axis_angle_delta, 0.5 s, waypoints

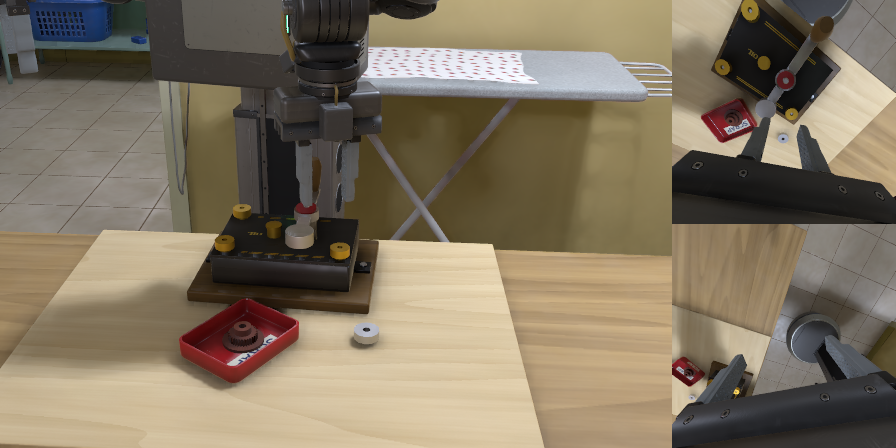R 457 -192 1137, 1 1 -100, -73 -68 -1, 110. L 556 255 1033, 0 0 -100, -50 87 0, 38. Base. Camera 1326 458 1390, -87 -22 -45, -25 97 1

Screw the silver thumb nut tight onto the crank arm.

right position: 0.0 0.0 0.0
left position: 6.1 5.4 -5.3; rotation: 0.00 0.00 1.00 60.3
base: 0.0 0.0 0.0
